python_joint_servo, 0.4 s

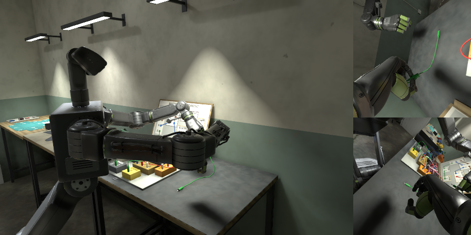R joints 88 37 -92 86 124 -75 -76, 447 -98 127, 0 0 -100, -50 87 0, 12, tips 17 28 106, 17 66 108, 6 43 74, -10 40 67, -21 39 59. L joints 66 40 -53 83 95 -72 -75, 573 157 159, 41 -8 -91, 17 99 -1, 1, tips 17 -35 106, 19 -56 108, 7 -45 63, -10 -43 56, -22 -41 51. Torso joints 397. Base. Camera 107 -959 564, 29 93 -21, 95 -30 -4
right.servo_j([1.528, 0.638, -1.608, 1.508, 2.166, -1.309, -1.324])
right.gripper.move(0.012)
right.move_thumb(0.017, 0.028, 0.106)
right.move_index(0.017, 0.066, 0.108)
right.move_middle(0.006, 0.043, 0.074)
right.move_ring(-0.010, 0.040, 0.067)
right.move_little(-0.021, 0.039, 0.059)
left.servo_j([1.150, 0.702, -0.923, 1.451, 1.650, -1.255, -1.304])
left.gripper.move(0.001)
left.move_thumb(0.017, -0.035, 0.106)
left.move_index(0.019, -0.056, 0.108)
left.move_middle(0.007, -0.045, 0.063)
left.move_ring(-0.010, -0.043, 0.056)
left.move_little(-0.022, -0.041, 0.051)
torso.move(0.397)
base.move(0.000, 0.000, 0.000)

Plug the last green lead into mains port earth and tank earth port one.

right.servo_j([1.441, 0.470, -1.669, 1.476, 2.097, -1.162, -1.294])
right.gripper.move(0.013)
right.move_thumb(0.017, 0.027, 0.106)
right.move_middle(0.006, 0.044, 0.074)
left.servo_j([1.149, 0.703, -0.923, 1.452, 1.650, -1.255, -1.305])
left.gripper.move(0.000)
left.move_thumb(0.018, -0.043, 0.102)
left.move_index(0.021, -0.045, 0.101)
left.move_middle(0.007, -0.044, 0.063)
left.move_little(-0.021, -0.041, 0.051)
